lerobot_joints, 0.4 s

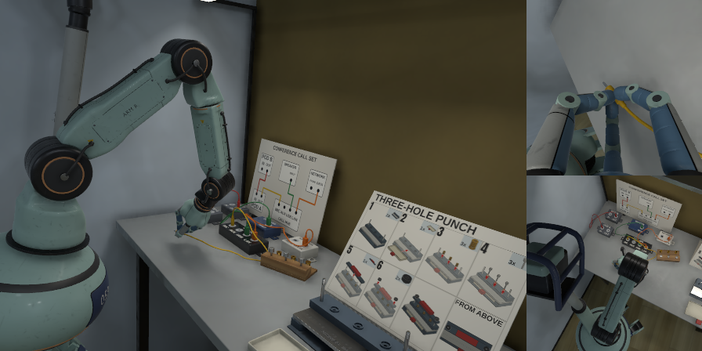R joints -26 35 123 61 42 16, 232 310 52, -40 52 -76, 54 -53 -65, 2, tips 0 -7 141, 10 2 143, -10 2 143. Torso joints 257. Base. Camera 242 -911 539, 19 95 -23, 98 -18 7
{"j1.pos": -25.9, "j2.pos": 35.3, "j3.pos": 122.8, "j4.pos": 61.2, "j5.pos": 42.2, "j6.pos": 16.0, "grip.pos": 2, "thumb_x.pos": 0.0, "thumb_y.pos": -6.8, "thumb_z.pos": 141.4, "index_x.pos": 9.9, "index_y.pos": 2.1, "index_z.pos": 142.9, "middle_x.pos": -10.0, "middle_y.pos": 2.1, "middle_z.pos": 142.8, "t1.pos": 257.2, "forward.pos": 0.0, "left.pos": 0.0, "turn_left.pos": 0.0}

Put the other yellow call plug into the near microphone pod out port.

{"j1.pos": -35.3, "j2.pos": 33.9, "j3.pos": 116.5, "j4.pos": 42.8, "j5.pos": 41.2, "j6.pos": 29.0, "grip.pos": 0, "thumb_x.pos": 0.0, "thumb_y.pos": -1.9, "thumb_z.pos": 139.4, "index_x.pos": -8.0, "index_y.pos": -1.2, "index_z.pos": 132.8, "middle_x.pos": 8.9, "middle_y.pos": -2.0, "middle_z.pos": 131.8, "t1.pos": 257.2, "forward.pos": -0.1, "left.pos": -0.2, "turn_left.pos": 0.0}
